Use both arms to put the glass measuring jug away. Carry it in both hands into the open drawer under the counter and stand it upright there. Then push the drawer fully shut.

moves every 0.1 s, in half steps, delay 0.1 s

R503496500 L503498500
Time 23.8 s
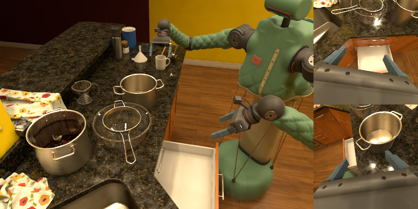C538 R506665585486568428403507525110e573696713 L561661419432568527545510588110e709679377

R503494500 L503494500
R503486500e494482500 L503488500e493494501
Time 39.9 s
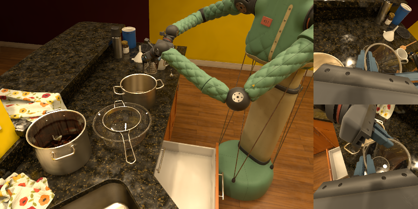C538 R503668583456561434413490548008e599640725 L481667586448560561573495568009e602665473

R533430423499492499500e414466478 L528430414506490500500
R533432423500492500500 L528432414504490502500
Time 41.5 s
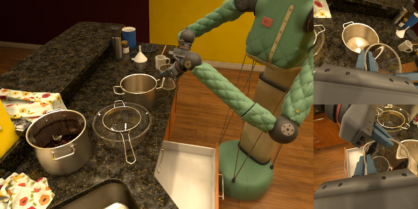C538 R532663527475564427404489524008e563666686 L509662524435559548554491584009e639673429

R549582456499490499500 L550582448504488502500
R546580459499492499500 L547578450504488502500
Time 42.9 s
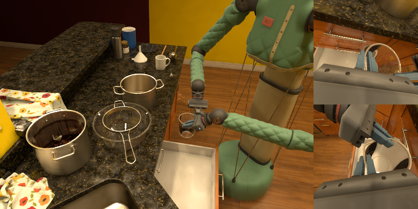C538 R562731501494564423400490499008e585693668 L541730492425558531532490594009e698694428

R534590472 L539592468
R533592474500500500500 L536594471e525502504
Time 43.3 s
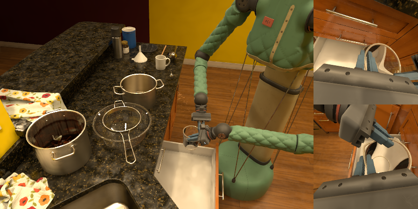C538 R570755494497563423401490496008e593701660 L549754485424557529529490595009e708695430

R524596484 L525598483
R519602491e516522464 L520602490
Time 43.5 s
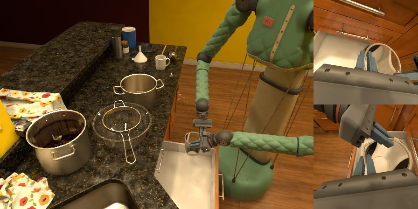C538 R572763493497563423401491496008e595702658 L551762483424558529529491595009e709695430

R511600498 L514602495e483518526
R508602501 L510602499e474520528
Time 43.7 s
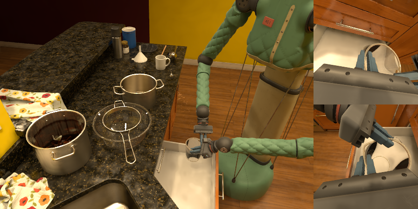C538 R574774492497563423401490496008e596704654 L553773482423557529529491595009e708696431

R506602500 L508604501e463516525
R504600502 L506602500e451510517
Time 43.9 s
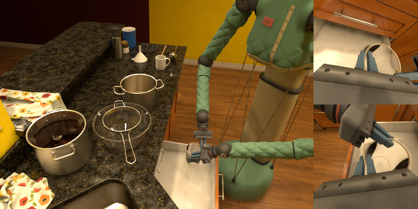C538 R575786491497563422401490496008e597705651 L554785482423557529529491595009e706698434

R503586500 L506588500e447504512
R501576501 L503576500e447504510
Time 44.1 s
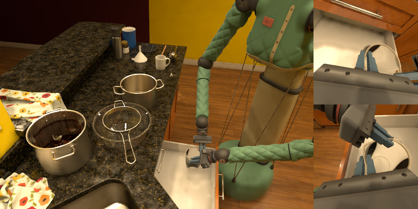C538 R575796491497563423401491496008e596707647 L554796482423557529529491595009e702699435

R501556501 L503558500e453502507
R500540500 L503540500e463502509
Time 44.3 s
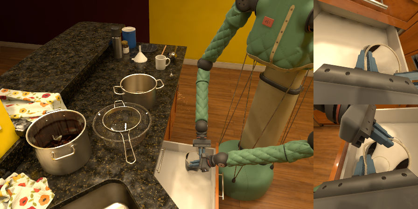C538 R575805491497563423401491497008e595707643 L554804482423557529529490595009e696699436

R500530503 L503530500e468500509
R500524503 L501524501e470502508
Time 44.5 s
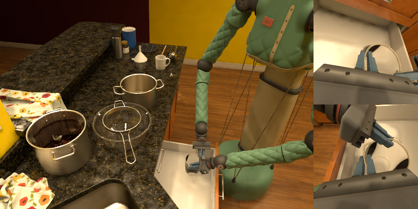C538 R575809491497563423401490497008e594708640 L554808482423557529529491595009e693699437

R500516503 L503516500e477502504
Le486500502
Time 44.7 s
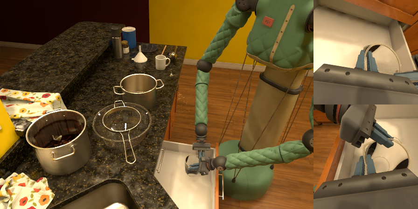C538 R575812491497563423401490497008e593707639 L555811482424558529529490595009e691699438

hold
hold
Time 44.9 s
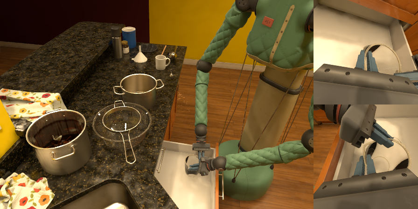C538 R575812491497564423401491496008e592708638 L555811482424558529529490595009e690699438

hold
R499500501 L501498501
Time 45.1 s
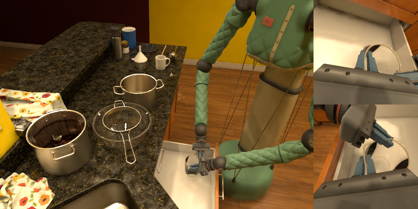C538 R575812491497564423401490496008e593708638 L555811482424558529529491595009e690699438

R499504501 L501502501
R499506501 L501506501
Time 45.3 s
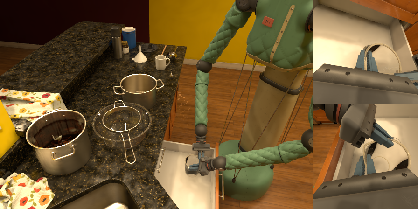C538 R575813492497564423401490496008e592708638 L554812482424558529529491595009e690699438

R500508500 L503506500
R500508500 L503506500
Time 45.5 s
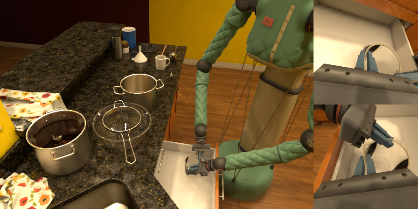C538 R575813491497564423401490496008e592708637 L554813482424558529529491595009e688699438

R501496501 L504494502
R503494503497500500500
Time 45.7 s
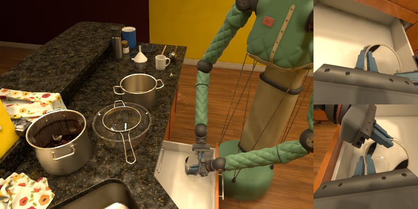C538 R575814491496564423401490497008e593708637 L554813482424558529529490595009e687698437

hold
R499496501
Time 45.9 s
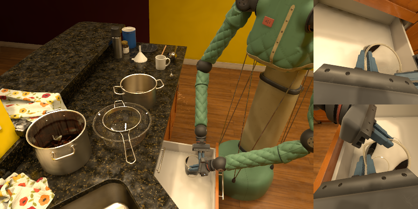C538 R575813492497564423401490496008e592708637 L555813482424558528528491595009e689700438

hold
L501494501
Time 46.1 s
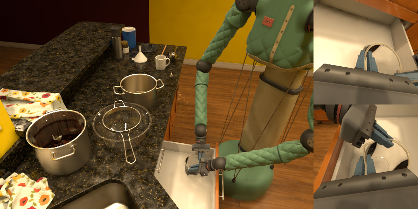C538 R575813491497564423401490496008e592707637 L554813482424558528528491595009e689700438

R501496501500500500500
hold
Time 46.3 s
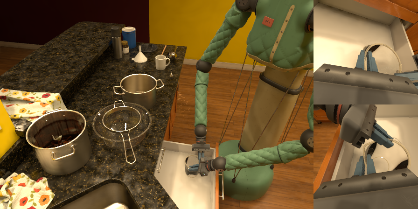C538 R575813492497564423401490496008e592707637 L554813482424558528528491595009e689700439

hold
hold
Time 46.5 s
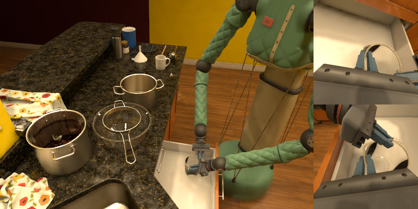C538 R575813492497564423401490495008e591707637 L554813482424558528528491595009e689700439

R503496500500502500530 L501494501501500501529
hold
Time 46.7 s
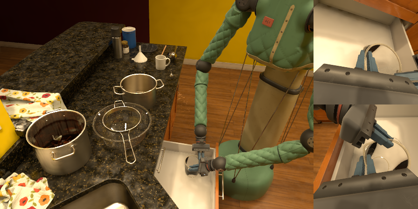C538 R575813492497564423401490495008e591707637 L554813482424558528528491595009e689700439

hold
R501498501 L503496503500500500500
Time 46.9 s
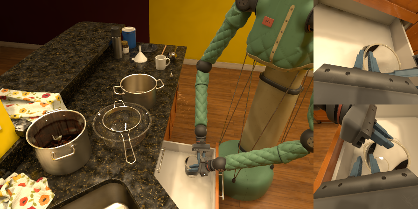C538 R575813491497564423401490496033e592708637 L554813482423558529528491595025e688699438

hold
hold
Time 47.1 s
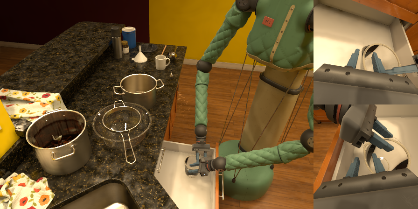C538 R575813491497564423401490496038e592708637 L555813482424558529528491595038e689699438

R501492504 L501492501
R501478510499502499500 L507478499
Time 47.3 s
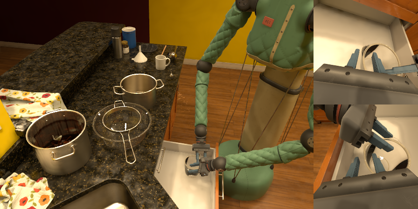C538 R575813491497564423401490496038e592708637 L555813482424558529528491595038e689699438

R500464516 L516462497
R503450521 L524450494
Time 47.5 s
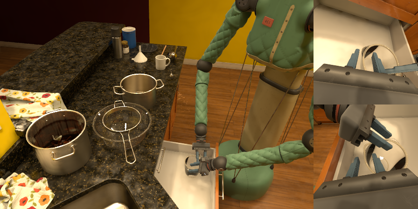C538 R575811493497564423400491497038e593707639 L555810482424558528528491595038e691699438

R504446526 L534442494
R503452527 L550434493
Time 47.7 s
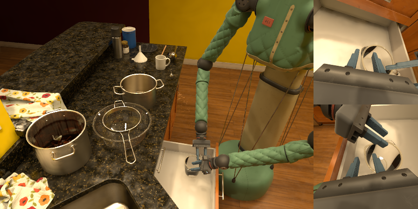C538 R575805495496564423400491497038e595707644 L558805481424558528528491595038e697700438

R501460523 L567436497500502503500
R500468518 L583450504499504501500
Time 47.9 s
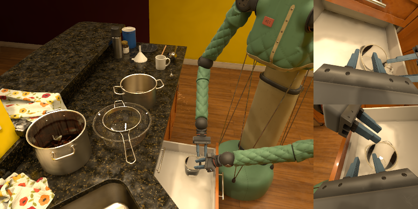C538 R575801498496564423400491497038e596706648 L564798480424558528529491595038e707700437

R502476517 L596466512497504503500
R500480516 L602480519497506503500
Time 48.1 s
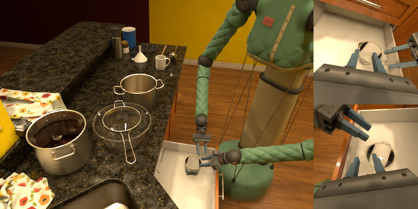C538 R576798500496564423400491497038e597705652 L573793481424558529530492595038e718699437

R500480516 L602488522497506503493e577478488
R502482514 L602494525494506502500e574476490
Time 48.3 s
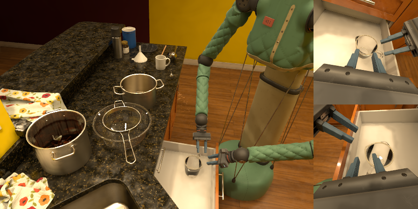C538 R575796501496564423400491497038e597704654 L584792483424558530532493594038e729697437

R502482514 L602500527494508502485e570478497
R502480517 L602506527497508503500e568478501
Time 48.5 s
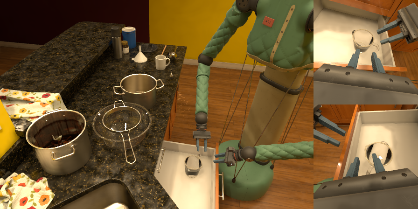C538 R576794503496564423400491497038e597704656 L595791485424558530534496594024e737695437

R501478523 L600518526497506503487
R501470528 L592536525496506501500
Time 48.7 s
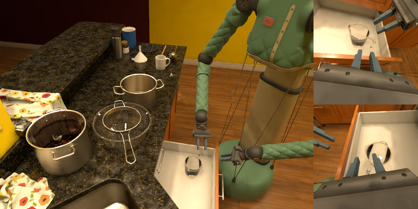C538 R576792505496564423400491497038e597703658 L606793488425558532537497593013e745693437

R499464535 L570552521496506501490
R500458543e496476546 L535574515
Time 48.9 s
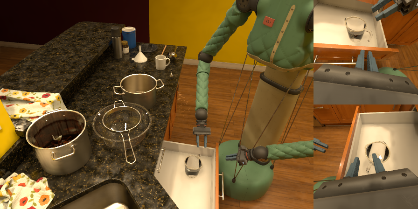C538 R576789508496564423400491497038e597701662 L615797490425558533539499592000e751691438

R498456549e495472552 L498580510499502501500
R498456549e494470551 L473564508
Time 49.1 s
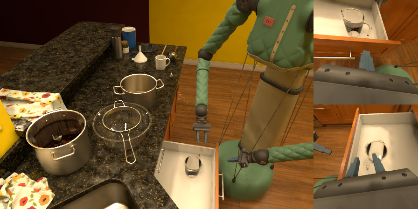C538 R576784513496564423400491497038e597699667 L617806492425558533540499592000e749692438

R500462545e493470546 L465540509
R501470534e492476534 L467518508
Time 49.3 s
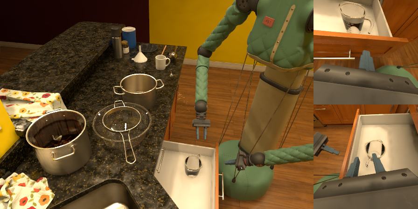C538 R575780518496564423400491497038e597696673 L614812492425557533540500592000e741695438

R503478524e494484521 L477506507
Re495494510
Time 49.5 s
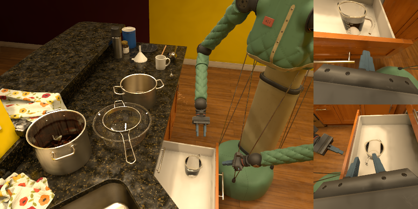C538 R575777522496564423400491497038e597692678 L610814493425558533540500592000e736697439

hold
hold
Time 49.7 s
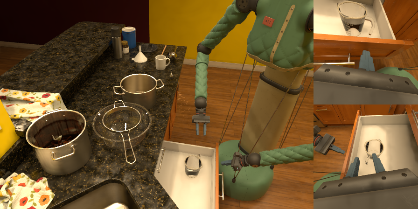C538 R575777522496564423400491497038e597692678 L610814493425558533540500591000e736697439

hold
L500498500
hold
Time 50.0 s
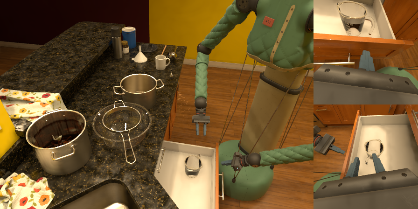C538 R575777522496563423400491497038e597692678 L610814493425558533540500591000e736697439

R501500501 L499498501
L499498501
L499498501
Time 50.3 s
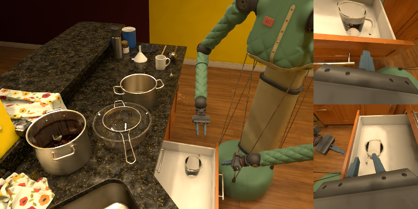C538 R575777522496563423400491497038e597692678 L610814493425558533540500591000e736697439

R500498500
hold
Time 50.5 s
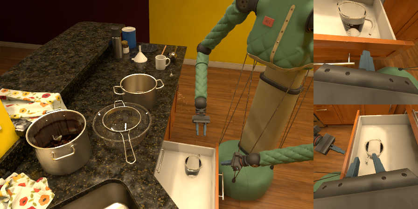C538 R575777522496563423400491497038e597692678 L609814494425558533540500592000e736697439

hold
L491498502
L478498506
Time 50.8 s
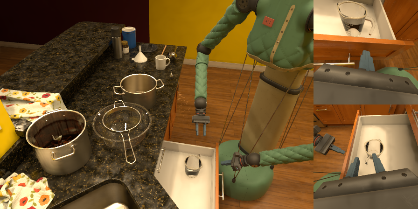C538 R575777522496563423400491497038e597692678 L609814493425558533540500592000e736697439

L468498509
L464498511
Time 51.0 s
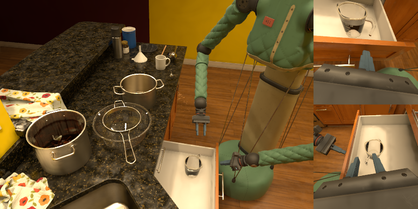C538 R575777522496563423400491497038e597692678 L607814494425558533540500591000e734698440

L453496510
L437498513500498500500
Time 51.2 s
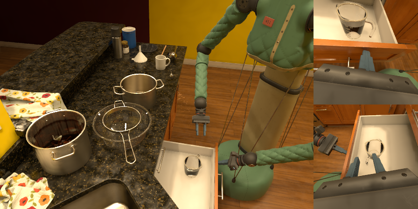C538 R575777522496563423400491497038e597692678 L604814495425558533540500592000e732699441

L421498516501496501500
L411496520500496503500
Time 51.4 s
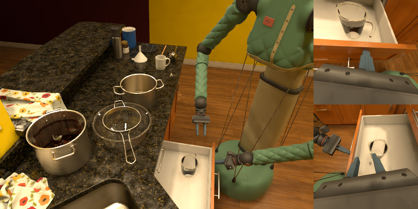C538 R575777522496563423400491497038e597692678 L598814496425558533540500592000e728701443

L399496522499494501500
L392496523500494500500
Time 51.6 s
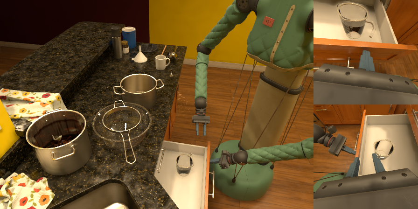C538 R575777522496564423400491497038e597692678 L589815498425557532539500592000e722704446

L389496526501492501500
L391494525500492503500
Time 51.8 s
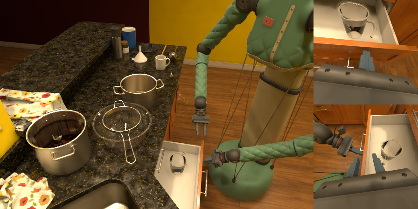C538 R575777522496563423400491497038e597692678 L577815500424558530536500593000e715708453

L392494526500492503500
L391494525500492503500e405514555
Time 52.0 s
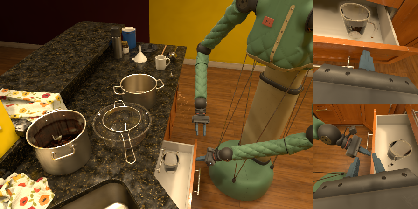C538 R575777522496563423400491497038e597692678 L566815503423557528534500594000e708711460

L391494525500492503500e399508552
L391494525500494503500e399504552
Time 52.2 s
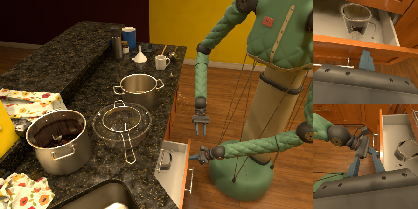C538 R575777522496563423400491497038e597692678 L554815505422557525531500595000e699713466

L391496525501494501500
L397496522501494501500
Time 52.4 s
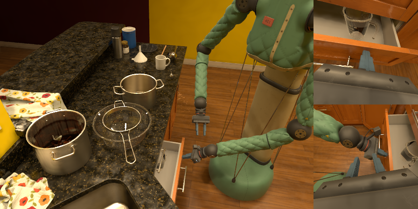C538 R575777522496563423400491497038e597692678 L543815508421557523528500596000e688714472

L408496520
L418494519499496501500
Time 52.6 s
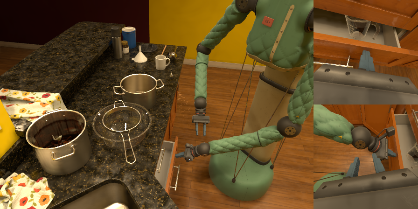C538 R575777522496563423400491497038e597692678 L531815510420556522526500596000e678713477

L433494514500496500500
L447494512
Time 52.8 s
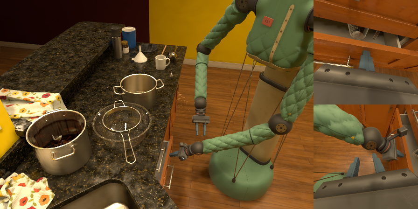C538 R575777522496563423400491497038e597692678 L522815512420556521525500597000e668711480

L460496509500498500500
L470496508
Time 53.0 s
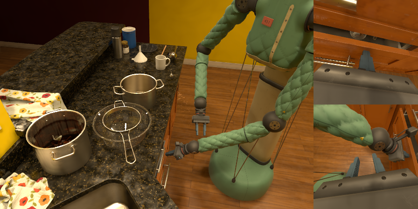C538 R575777522496563423400491497038e597692678 L516815514420556520524500597000e661710483

L478496506
L480496504
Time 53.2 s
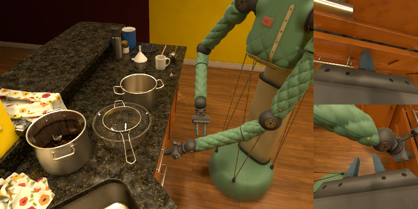C538 R575777522496563423400491497038e597692678 L512815514420556520524500597000e656708484

L487496503
L499496501
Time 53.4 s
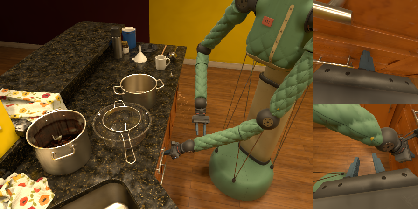C538 R575777522496563423400491497038e597692678 L510814515420556520524500597000e653707484

hold
hold
